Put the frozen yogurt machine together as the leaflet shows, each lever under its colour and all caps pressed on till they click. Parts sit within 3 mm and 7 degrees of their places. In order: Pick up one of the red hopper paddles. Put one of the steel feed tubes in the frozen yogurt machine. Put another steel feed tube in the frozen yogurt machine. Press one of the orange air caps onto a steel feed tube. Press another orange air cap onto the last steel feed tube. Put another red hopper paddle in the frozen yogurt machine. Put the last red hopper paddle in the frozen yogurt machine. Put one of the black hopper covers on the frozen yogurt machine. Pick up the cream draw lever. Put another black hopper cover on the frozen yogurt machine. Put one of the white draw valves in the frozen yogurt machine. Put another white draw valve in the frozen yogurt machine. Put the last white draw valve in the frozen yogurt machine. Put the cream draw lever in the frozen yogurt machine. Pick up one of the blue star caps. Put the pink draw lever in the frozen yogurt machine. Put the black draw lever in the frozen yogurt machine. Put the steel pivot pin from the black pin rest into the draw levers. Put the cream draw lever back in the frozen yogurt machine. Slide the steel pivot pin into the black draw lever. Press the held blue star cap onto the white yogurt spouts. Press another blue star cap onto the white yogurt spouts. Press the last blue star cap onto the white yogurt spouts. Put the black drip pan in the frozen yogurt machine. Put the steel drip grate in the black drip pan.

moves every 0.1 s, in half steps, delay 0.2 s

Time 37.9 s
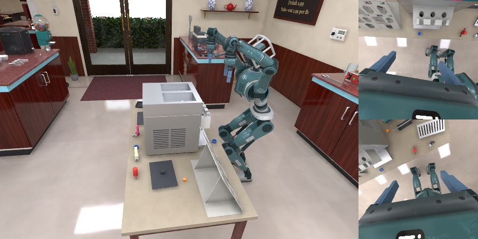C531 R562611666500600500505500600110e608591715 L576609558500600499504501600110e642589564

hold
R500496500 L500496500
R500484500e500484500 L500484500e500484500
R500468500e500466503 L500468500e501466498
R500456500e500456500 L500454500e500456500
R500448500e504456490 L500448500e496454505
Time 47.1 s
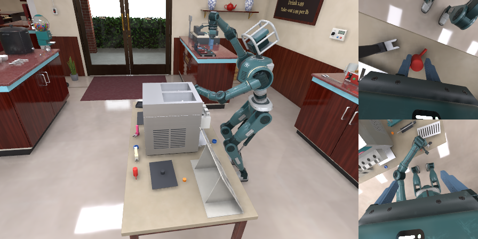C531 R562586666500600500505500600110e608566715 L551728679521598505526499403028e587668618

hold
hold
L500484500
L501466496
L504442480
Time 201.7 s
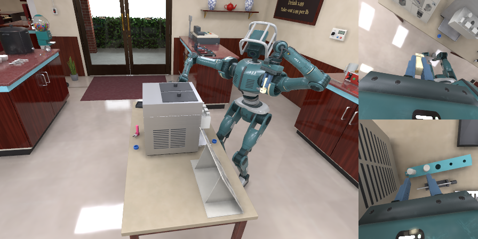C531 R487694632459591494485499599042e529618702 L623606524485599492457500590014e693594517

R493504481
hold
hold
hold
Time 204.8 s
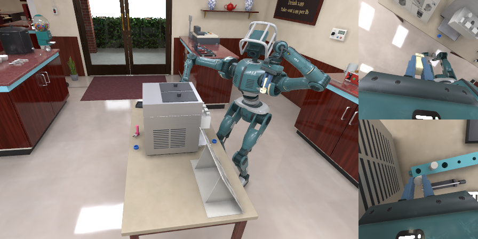C531 R495693631458590493485501599021e531617706 L623606525485599492457500590014e693594517

R574398498
R569394491e507460498
R564394484e503452487
R562392477e501448474
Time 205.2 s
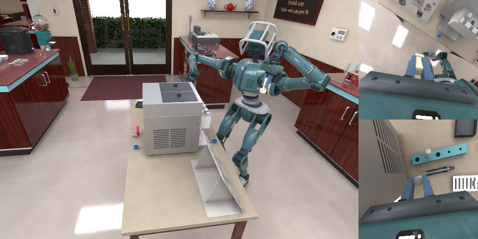C531 R512672632458590493485501599021e534611711 L623606525485599492457500590014e693594517

R559392472e502442464
R556390466e504434456
R554390462e506432450
R551392457e510430443
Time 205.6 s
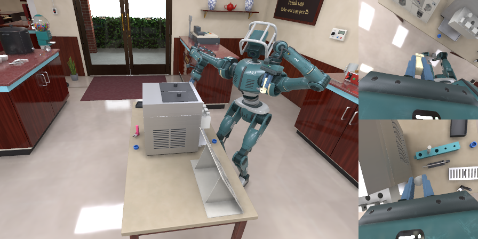C531 R525648627458590493485501599021e535598704 L623606525485599492457500590014e693594517

R550394448e517428435
R547400440e522430429
R545406430e527434420
R539422418e529442411
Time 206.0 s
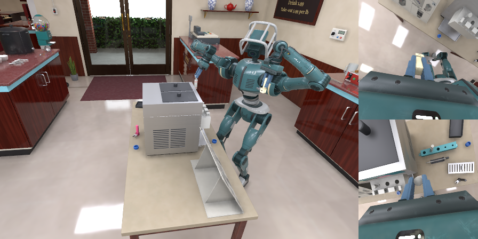C531 R537625617458590494485500599021e539583690 L623606525485599492457500590014e693594517

R534446408e529456406
R523484403e521476405
R509524404e513496411
R495560411e503514420
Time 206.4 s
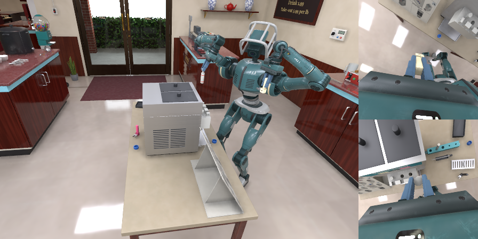C531 R545610598458591494486500599021e544573670 L623606525485599492457500590014e693594517

R487586420e493528428
R482602432e487538439
R482606445e485542447
R483596459e486540459
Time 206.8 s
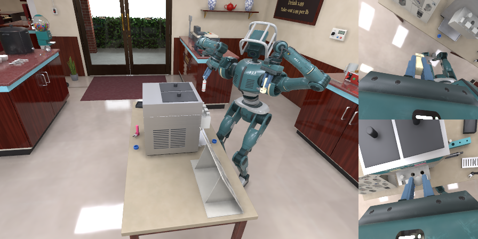C531 R545622582458591494486500599021e545576657 L623606525485599492457500590014e693594517

R484580470
R487558481
R492536488500500500500
R497518495
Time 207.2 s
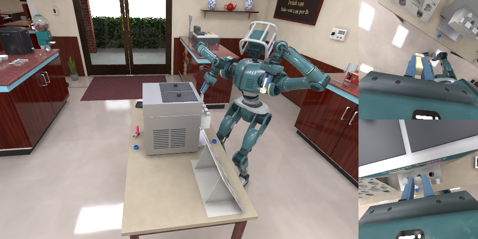C531 R541644571458591494485500599021e542586646 L623606525485599492457500590014e693594517

hold
hold
hold
hold
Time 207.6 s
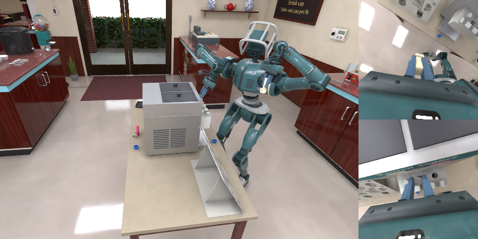C531 R541647570458591494485500599021e541587645 L623606525485599492457500590014e693594517

R500500500
R502504501
R502508501
R502510501498498499500
R500510500
R500510500
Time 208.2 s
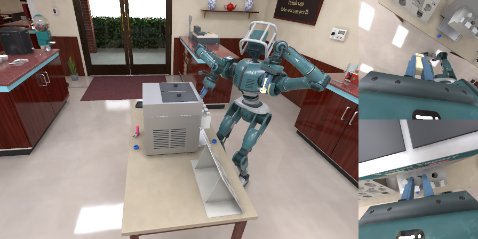C531 R541648570458591493485500599021e541588645 L623606525485599492457500590014e693594517

R500510500
R500510500
R500510500
R502510501
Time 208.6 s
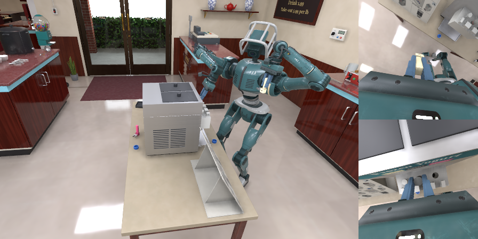C531 R541651570459591493485501599021e540589645 L623606525485599492457500590014e693594517

R502508501
R500508500
R500506500
R500504500
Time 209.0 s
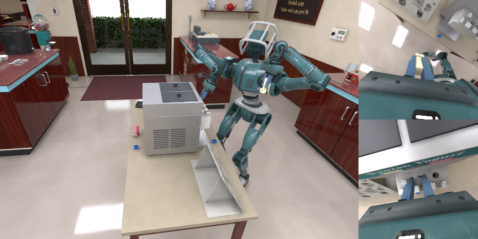C531 R541653570459591493485501599021e540590645 L623606525485599492457500590014e693594517

hold
hold
hold
R500512500
R500528500
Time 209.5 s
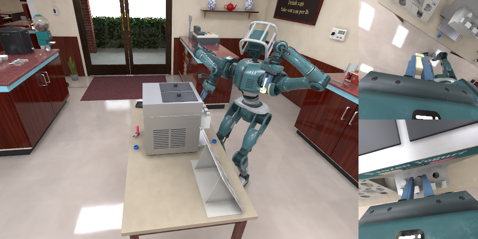C531 R541653570459591493485501599021e540590645 L623606525485599492457500590014e693594517

R500544500
R500550500
R500550500
R500546500
